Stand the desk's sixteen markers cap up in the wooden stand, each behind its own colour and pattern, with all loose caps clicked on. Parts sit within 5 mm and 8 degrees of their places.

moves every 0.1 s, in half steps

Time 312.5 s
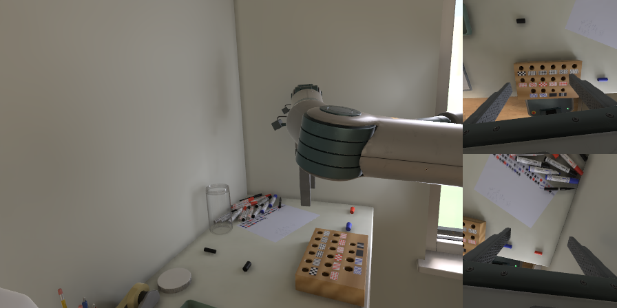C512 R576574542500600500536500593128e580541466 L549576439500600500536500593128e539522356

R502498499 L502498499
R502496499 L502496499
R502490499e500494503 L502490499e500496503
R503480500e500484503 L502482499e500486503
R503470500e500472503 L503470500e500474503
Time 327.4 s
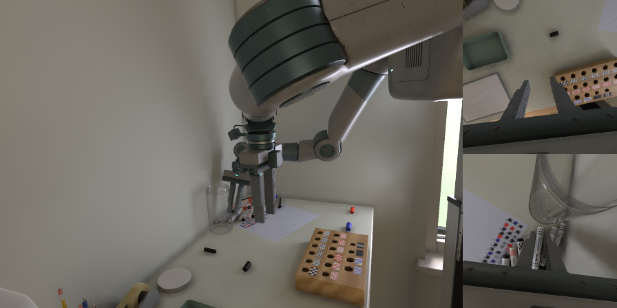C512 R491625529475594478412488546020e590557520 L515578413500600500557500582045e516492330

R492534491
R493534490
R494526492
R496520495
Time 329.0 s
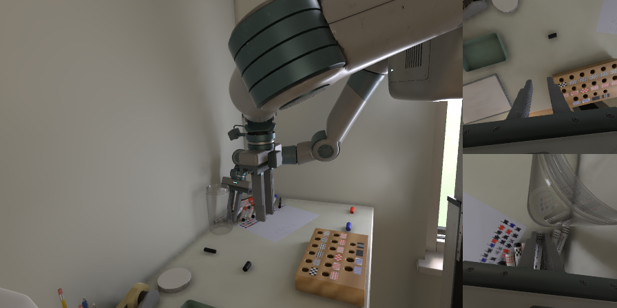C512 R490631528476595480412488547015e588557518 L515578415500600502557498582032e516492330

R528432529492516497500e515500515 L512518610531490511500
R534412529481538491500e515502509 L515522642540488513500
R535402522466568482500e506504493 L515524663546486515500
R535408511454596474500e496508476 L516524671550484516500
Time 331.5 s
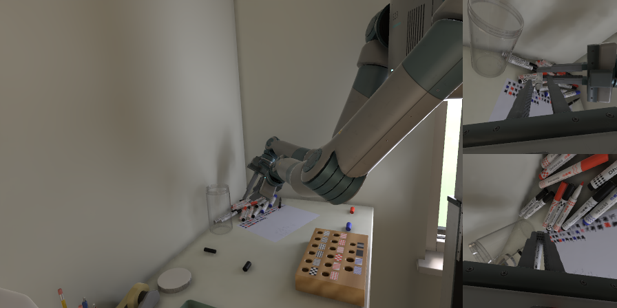C512 R508614533446578468582556497015e586562481 L515602520464558573543441568032e549545388

hold
hold
R503496497 L501498497
L500498496
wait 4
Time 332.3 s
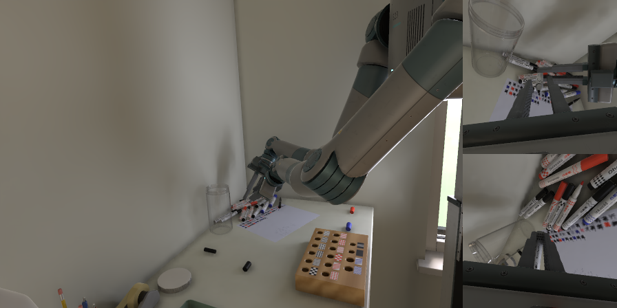C512 R508614533446578468582556497015e586562481 L515602520463558573543441568032e549545388

L501498497501500502477
hold
hold
L504498498500500500500
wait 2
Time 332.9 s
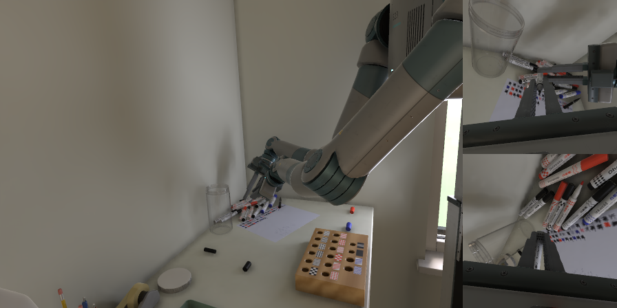C512 R508614533446578468582557498015e586562481 L515602520463557573543441568015e549545388

hold
R501496497500500500531
hold
hold
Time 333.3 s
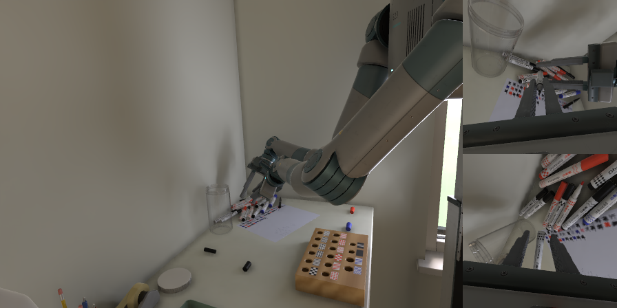C512 R508613533446578467582556498046e586562481 L515602520463558573543441568015e549545388

R501498497
R507492501 L503494488
R516480506 L512490471497502499500
R532472519502504495500 L527482441488506497500
R550470535506506489500 L550478403471512493500e434458430
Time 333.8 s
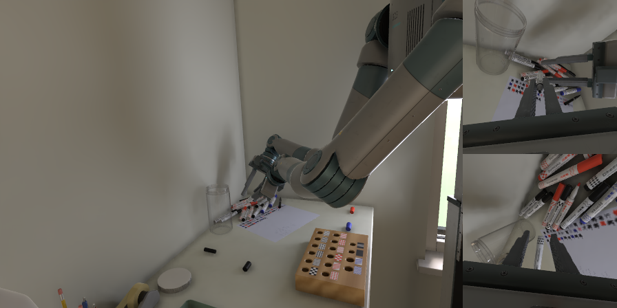C512 R511611535447578468583556497046e586562481 L517601515465560572543442569015e548545385

R567484550510512478500 L575474370454520489500e408430426
R576506561515516470500 L597476344439526485500e396408433
R582524570518520462500 L610476329430530480500e399398452
R588534574521522456500 L615476321423532478500e409396471
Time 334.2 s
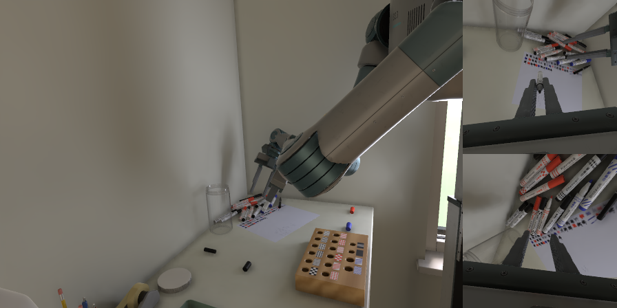C512 R522612544458588479590542493046e589563483 L531597493478581555549461578015e534534374

R592534574522524454500 L615474316422534479500e421400488
R596530572523524451500 L616472314422536479500e434408504
R599530573522522449500 L611476320424534480500
R601536574520520450500 L600486336431530481500
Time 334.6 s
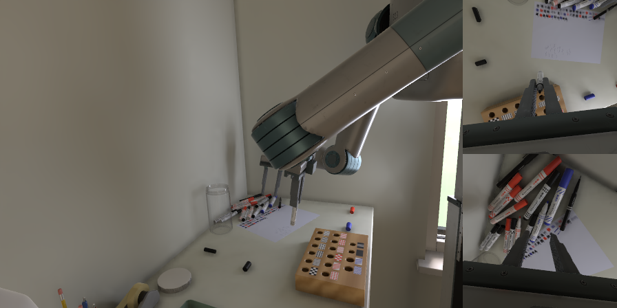C512 R536618556480598493597519485046e592564487 L548594466493597521560487579015e524521372

R592538569516516456500 L579500369444524485500
R578538560511512465500 L554518412460516489500
R553528543507506475500 L531522450
R532516523 L516518476488504497500
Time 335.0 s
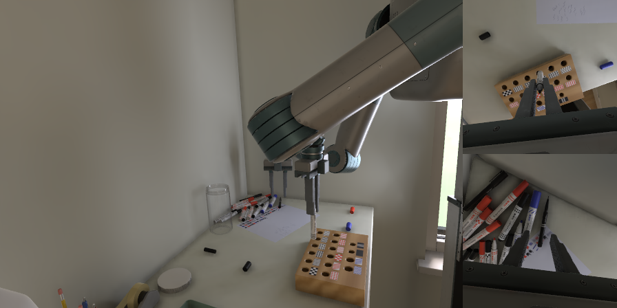C512 R548623565499600499598501480046e594565494 L556596452500600501566499575015e522518374

R515506509
hold
hold
hold
R502504499500502500476 L501502497
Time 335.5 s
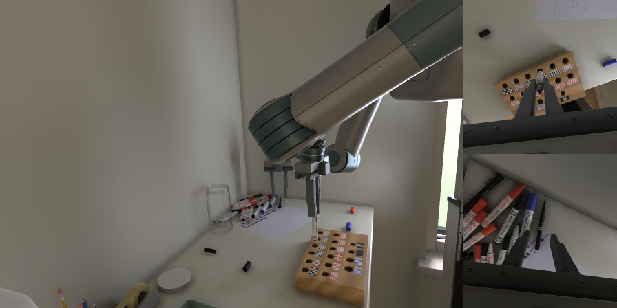C512 R549624566500600500598500480046e595565495 L556597451500600499567500574015e523518375

R502514499 L501506497
R501524497 L500512496
R501528497 L500518496
R503528497 L501522497
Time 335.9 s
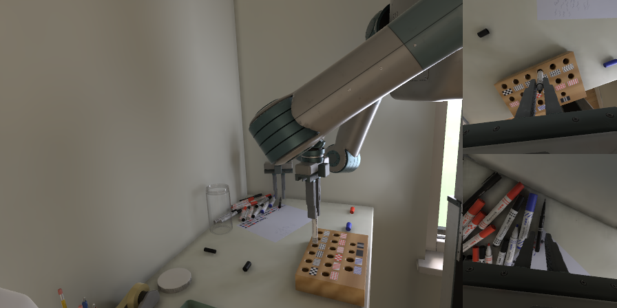C512 R549627566500600500598500479022e595565495 L556598451501600499567500574015e523519374

R503528497 L501528497
R504526498 L501540497e510514498
R502524499 L501552497e513518499
R502520499 L501556497
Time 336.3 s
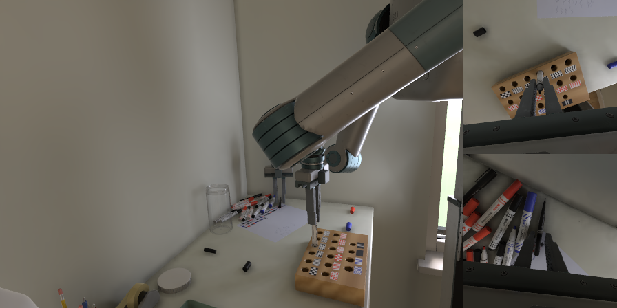C512 R549632566500600500598500479022e596565495 L556604451501600499567500574015e524522374

R501516497 L502548499
L502532499
hold
hold
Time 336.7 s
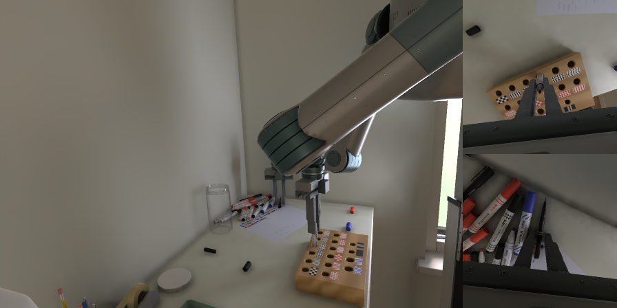C512 R549634566500600500598500479022e596565495 L556610451500600499567500574015e526524374

R502498499
hold
hold
L501498497
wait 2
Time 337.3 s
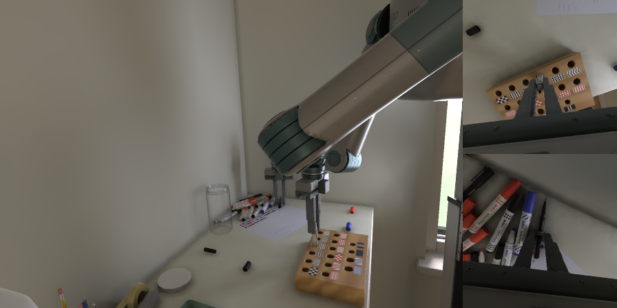C512 R549634566500600500598500479022e596565495 L556610451501600499567500574015e526524374

hold
R501498497500500500490 L502498499500500500518
R501498497500500500490
R501498497500500500493
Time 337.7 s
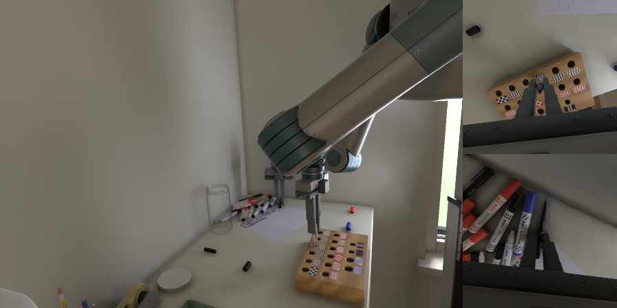C512 R549634566500600500598500479011e596565495 L556610451501600499567500574015e526524374

hold
hold
hold
R501496497501500502496 L501496497
